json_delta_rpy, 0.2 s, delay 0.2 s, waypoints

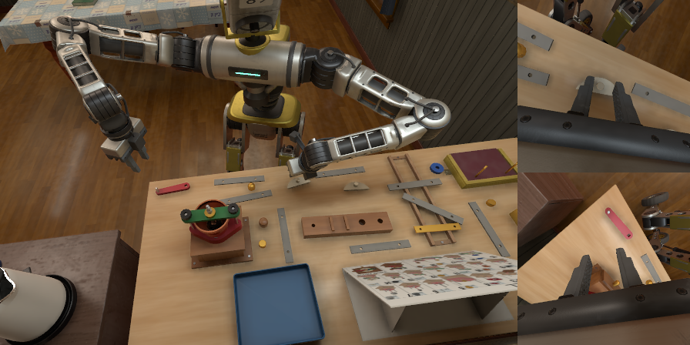R 398 -250 223, 0 0 -100, -100 7 0, 36. L 236 186 77, -37 -22 -90, -50 86 0, 29. Base. Camera 776 206 827, -55 -16 -82, -22 97 -4

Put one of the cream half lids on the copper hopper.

{"right": {"position": {"x": 0.0, "y": 0.0, "z": -0.3}, "rotation": {"roll": 0.0, "pitch": 0.1, "yaw": 0.1}}, "left": {"position": {"x": 0.5, "y": -0.3, "z": -11.0}, "rotation": {"roll": 0.5, "pitch": -0.4, "yaw": 0.7}}, "base": {"forward": -0.1, "left": 0.1, "turn_left": 0.0}}
